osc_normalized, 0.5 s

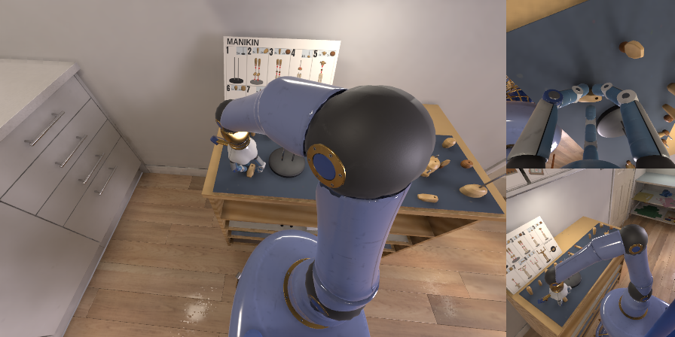R 401 212 33, 16 -10 -98, 66 -73 18, 23, tips 0 -12 147, 10 6 147, -31 18 147. Base. Camera 12 157 582, 57 5 -82, 9 -100 0

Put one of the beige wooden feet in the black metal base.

[-0.001, 0.002, -0.030, 0.000, 0.000, 0.000, 0.69, 0.000, 0.003, -0.003, 0.000, 0.000, 0.000, 0.013, -0.006, 0.007, 0.000, 0.000, 0.000]
